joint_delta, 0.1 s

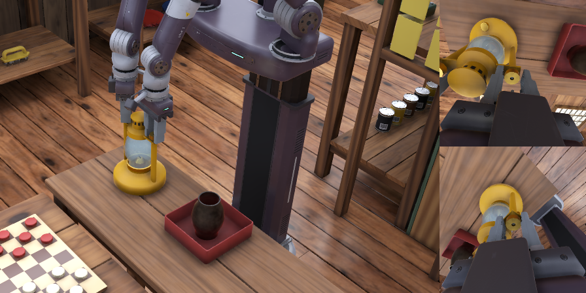R joints -18 38 29 89 0 25 59, 441 -64 996, 0 0 -100, -65 -76 0, 30. L joints -19 34 35 84 0 26 -166, 441 60 996, 0 0 -100, 8 100 0, 33. Torso joints 871. Base. Camera 1351 1140 1983, -60 -55 -58, -71 70 8

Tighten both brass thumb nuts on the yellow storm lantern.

R501499500501504499494508 L500499500501500499503507 B500500500
